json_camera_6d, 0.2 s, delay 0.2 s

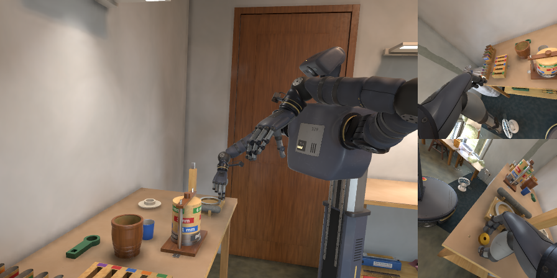R 74 313 1622, -4 99 12, -19 11 -97, 36, tips 15 20 125, 24 72 125, 6 71 125, -10 41 66, -21 39 60. L 167 46 865, -4 99 12, 91 -1 42, 96, tips 15 12 123, 21 -106 124, 4 -106 125, -13 -107 122, -28 -104 102. Base. Camera 528, 4 -99 -12
{"right": {"position": [0.074, 0.313, 1.622], "rotation": [0.980, 0.064, -0.186, -0.193, 0.111, -0.975], "gripper": 0.036, "thumb": [0.015, 0.020, 0.125], "index": [0.024, 0.072, 0.125], "middle": [0.006, 0.071, 0.125], "ring": [-0.010, 0.041, 0.066], "little": [-0.021, 0.039, 0.060]}, "left": {"position": [0.167, 0.046, 0.865], "rotation": [-0.417, -0.131, 0.899, 0.908, -0.012, 0.419], "gripper": 0.096, "thumb": [0.015, 0.012, 0.123], "index": [0.021, -0.106, 0.124], "middle": [0.004, -0.106, 0.125], "ring": [-0.013, -0.107, 0.122], "little": [-0.028, -0.104, 0.102]}, "base": [0.000, 0.000, 0.000]}

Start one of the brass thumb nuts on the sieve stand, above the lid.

{"right": {"position": [0.074, 0.317, 1.623], "rotation": [0.980, 0.066, -0.186, -0.193, 0.112, -0.975], "gripper": 0.022, "thumb": [0.015, 0.028, 0.125], "index": [0.024, 0.064, 0.125], "middle": [0.006, 0.063, 0.125], "ring": [-0.010, 0.041, 0.065], "little": [-0.021, 0.039, 0.060]}, "left": {"position": [0.168, 0.046, 0.865], "rotation": [-0.417, -0.131, 0.899, 0.908, -0.010, 0.419], "gripper": 0.096, "thumb": [0.015, 0.012, 0.123], "index": [0.021, -0.106, 0.124], "middle": [0.004, -0.106, 0.125], "ring": [-0.013, -0.107, 0.122], "little": [-0.028, -0.104, 0.102]}, "base": [0.000, 0.000, 0.000]}
